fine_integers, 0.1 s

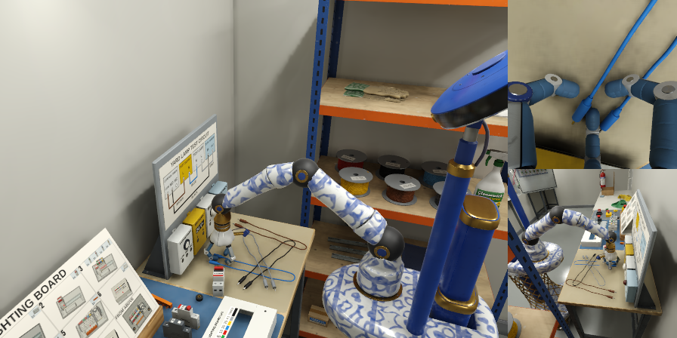R 626 4 0, 0 0 -100, 1 100 0, 34, tips 0 -25 132, 22 12 133, -22 13 133. Base. Camera 119 1094 1013, 30 -84 -46, -94 -34 1
62613,417,-24,106,31374,67,3405,0,-2511,13232,2186,1193,13269,-2154,1281,13261,0,0,0

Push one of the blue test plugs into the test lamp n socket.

62700,504,-40,295,31379,61,3416,0,-2518,13232,2169,1188,13278,-2166,1299,13273,-6,8,1
